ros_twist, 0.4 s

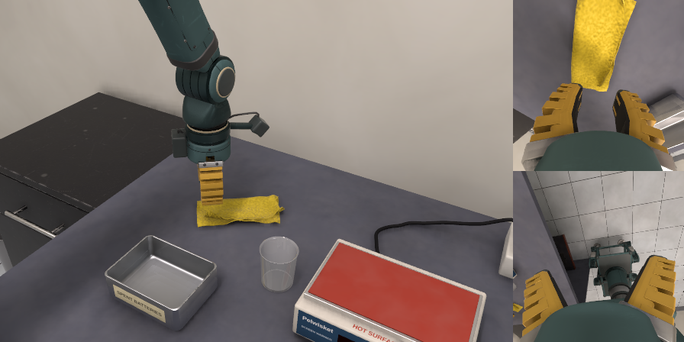R 529 76 262, 0 0 -100, 0 -100 0, 87. L 145 633 70, 0 0 -100, 64 -77 0, 42. Camera 530 104 537, -41 73 -56, 87 50 2

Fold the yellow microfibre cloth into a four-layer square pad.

right_twist: {linear: {x: 0.000, y: 0.000, z: 0.000}, angular: {x: 0.00, y: 0.00, z: 0.00}}
right_gripper: {position: 0.087}
left_twist: {linear: {x: 0.006, y: -0.011, z: -0.056}, angular: {x: -0.01, y: 0.00, z: -0.83}}
left_gripper: {position: 0.030}
